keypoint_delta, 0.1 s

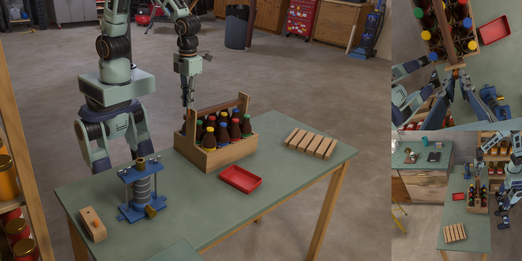R -7 506 1112, 3 100 2, 62 -1 -79, 12. Base. Camera 779, 2 49 87, 100 -5 0

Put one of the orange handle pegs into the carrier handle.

R504521501501500488487500507
